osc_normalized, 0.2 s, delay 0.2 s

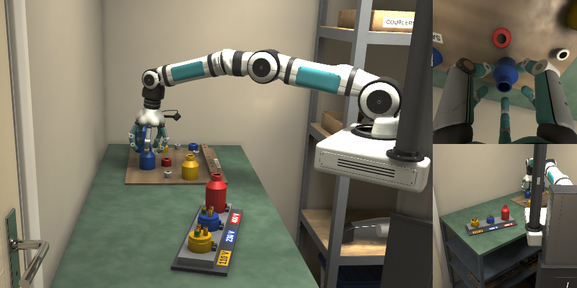R 827 131 91, 11 2 -99, -1 100 2, 70, tips 0 -43 146, 41 -13 147, 25 34 147, -25 35 147, -41 -13 147. Base. Camera -265 1391 581, 51 -81 -27, -84 -55 4

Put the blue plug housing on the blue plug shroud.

[0.001, -0.001, -0.075, 0.000, 0.000, 0.000, 0.27, 0.000, 0.041, 0.000, -0.035, 0.015, 0.000, -0.022, -0.033, 0.000, 0.023, -0.035, 0.000, 0.035, 0.016, 0.000, 0.000, 0.000, 0.000]
